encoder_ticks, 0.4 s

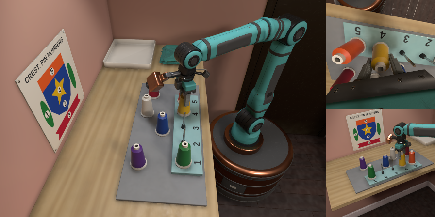R joints -9 -8 102 0 86 9, 570 80 117, 0 0 -100, 0 100 0, 46. Camera 900 783 787, -23 -69 -69, -95 31 0
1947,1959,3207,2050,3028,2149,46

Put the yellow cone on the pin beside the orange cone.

1946,1957,3222,2047,3010,2151,78
